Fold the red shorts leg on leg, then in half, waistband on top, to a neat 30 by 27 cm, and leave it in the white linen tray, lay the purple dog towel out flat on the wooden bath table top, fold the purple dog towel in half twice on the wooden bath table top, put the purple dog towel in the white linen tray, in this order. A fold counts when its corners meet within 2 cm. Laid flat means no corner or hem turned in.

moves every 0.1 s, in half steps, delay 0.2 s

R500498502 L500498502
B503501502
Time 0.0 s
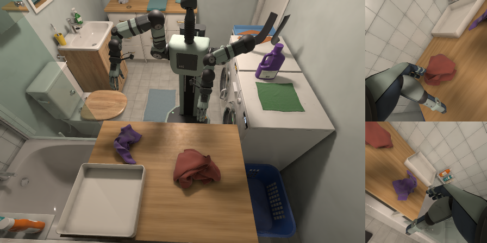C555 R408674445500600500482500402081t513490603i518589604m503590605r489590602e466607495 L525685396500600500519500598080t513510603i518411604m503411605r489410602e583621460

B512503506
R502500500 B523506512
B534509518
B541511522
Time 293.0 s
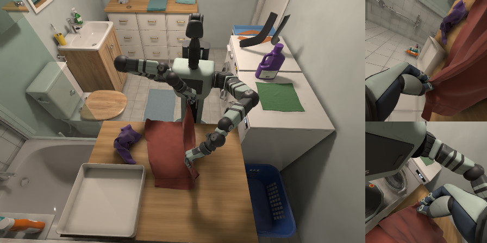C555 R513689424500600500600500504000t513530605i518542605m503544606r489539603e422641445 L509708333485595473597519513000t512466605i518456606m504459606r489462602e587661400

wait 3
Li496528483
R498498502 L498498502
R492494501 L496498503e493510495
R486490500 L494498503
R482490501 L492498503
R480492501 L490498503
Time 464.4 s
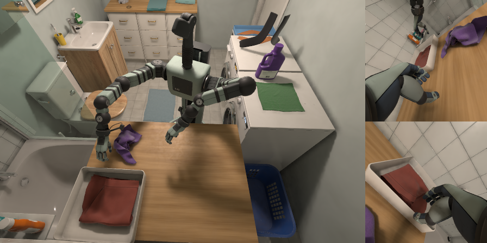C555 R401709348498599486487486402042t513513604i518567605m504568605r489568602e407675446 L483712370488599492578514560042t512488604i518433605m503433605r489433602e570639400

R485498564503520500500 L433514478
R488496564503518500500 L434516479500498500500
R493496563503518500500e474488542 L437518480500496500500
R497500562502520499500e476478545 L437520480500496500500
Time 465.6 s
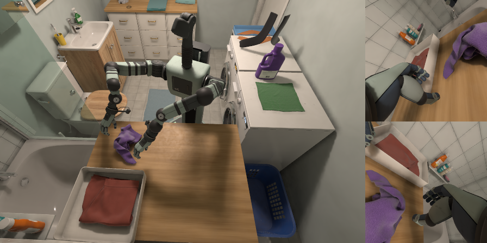C555 R397714388494599490445489417044t513511604i517568605m504568605r489568602e391668475 L439727355492599493576511565043t512489604i518432605m503432605r489432602e522655395

R510530543500516500500e502488509 L457532490
R507524532500512500500e502492506 L468524491500498500500
R507514522503508500500e501494502 L480516493
R506506511e500498497
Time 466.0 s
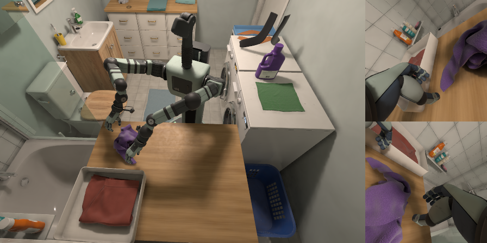C555 R398722398493599491435489425044t513511604i517568605m504568605r489568602e391665478 L428734352493600493574510566043t512489604i518432605m503432605r489432602e511665398

R505500504500500500500e500500497 L500500500
hold
hold
L504498502
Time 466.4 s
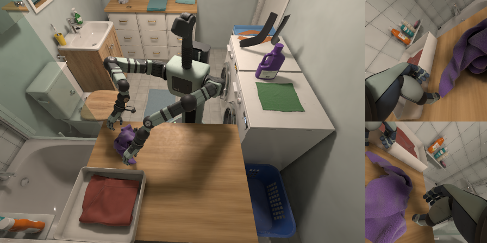C555 R398723400493599492433490426044t513511604i517568605m504568605r489568602e391664478 L425736351493600493574510567043t512489604i518432605m503432605r489432602e509667399

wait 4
L506498501
hold
hold
L504498502
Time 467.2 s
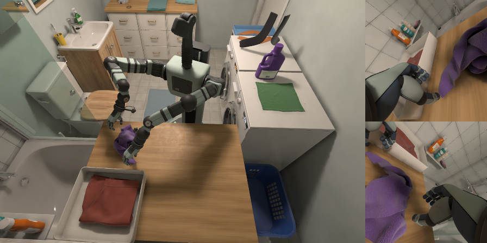C555 R398723400493599492433490426044t513511604i517568605m504568605r489568602e391664478 L426736351493599493574510567043t512489604i518432605m503432605r489432602e509666399

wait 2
L504498502t500505500i500512500m500512500r500512500
Li501509501m500510501r499511501
Li500510501m500511501r500511501
Li500510500m500510500r500509500
hold
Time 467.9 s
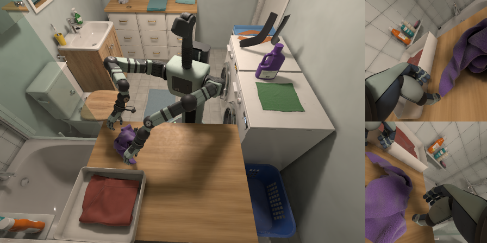C555 R398723400493599492433490426044t513511604i517568605m504568605r489568602e391664478 L426736352493599493574510567039t512492604i518440606m503440606r489440602e509666399

Lm500505499
hold
hold
hold
